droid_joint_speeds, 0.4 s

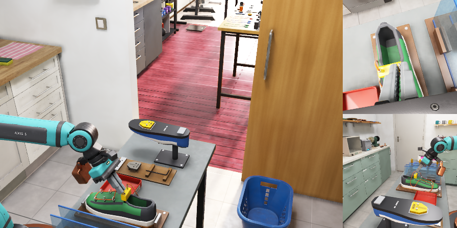R joints -27 -23 120 -13 52 -156, 503 182 1002, 55 8 -83, 15 -99 0, 5. Camera 1139 -560 1851, -44 75 -50, 86 50 0

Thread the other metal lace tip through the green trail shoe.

[0.08, 0.22, -0.22, 0.24, 0.47, -0.24, 1.00]
